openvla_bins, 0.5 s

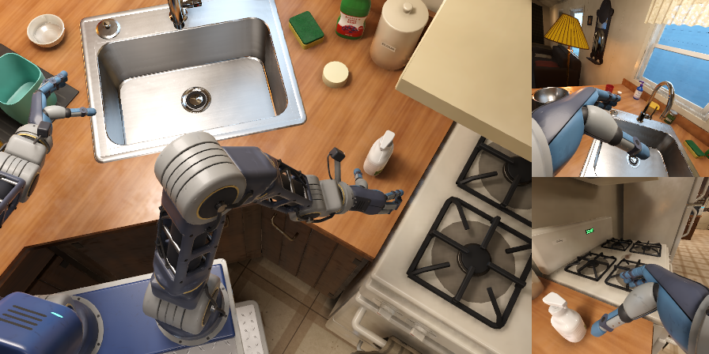R 239 15 1149, 38 -36 85, 85 49 -18, 81, tips 13 -10 103, 18 89 104, 3 90 105, -11 90 102. L -370 -162 1051, 69 -42 58, 64 73 -24, 81, tips 13 10 103, 18 -89 104, 3 -89 105, -11 -90 102. Camera 2177, 1 -36 -93

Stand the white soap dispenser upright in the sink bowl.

123 118 180 132 128 123 255 128 128 128 128 128 128 128 128 128 128 128 128 128 128 128 128 128 128 255 128 128 128 128 128 128 128 128 128 128 128 128
